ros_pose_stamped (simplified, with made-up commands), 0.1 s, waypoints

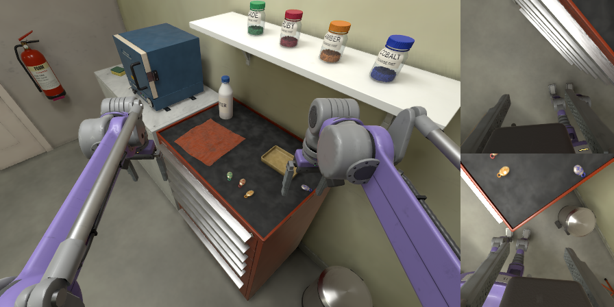R 364 -195 1120, 0 0 -100, 0 -100 0, 80. L 457 237 1069, 0 0 -100, 0 -100 0, 80. Camera 36 -1 1603, 69 -1 -72, -2 -100 0
right_pose: {position: {x: 0.3636, y: -0.1953, z: 1.1197}, orientation: {x: 1.000, y: 0.000, z: 0.000, w: 0.000}}
right_gripper: {position: 0.0800}
left_pose: {position: {x: 0.4573, y: 0.2366, z: 1.0691}, orientation: {x: -1.000, y: 0.000, z: 0.000, w: 0.000}}
left_gripper: {position: 0.0800}

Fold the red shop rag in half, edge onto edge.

right_pose: {position: {x: 0.3701, y: -0.1939, z: 1.1180}, orientation: {x: 1.000, y: 0.000, z: 0.000, w: 0.000}}
left_pose: {position: {x: 0.4612, y: 0.2345, z: 1.0679}, orientation: {x: -1.000, y: 0.000, z: 0.000, w: 0.000}}
